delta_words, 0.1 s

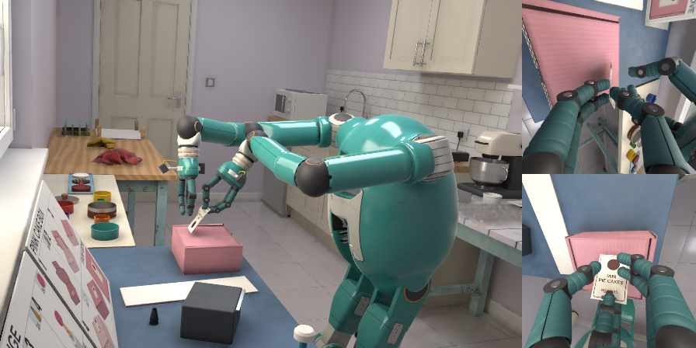R -170 413 1366, 8 97 -23, -34 25 91, 22, tips 0 -20 145, 12 19 147, -12 20 147. L -115 405 1386, -53 81 -26, -79 -58 -20, 0, tips 0 9 145, 12 -6 147, -12 -5 147. Base. Camera 560, 2 21 98, 100 -9 0

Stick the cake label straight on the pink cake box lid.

R right 3 down 4 tipaway 2 tipleft 1 close 4t500503499i500497499m500498499 L right 3 down 13 away 2 tipnear 1 open 1t500497499i500502499m500502499 B500500500
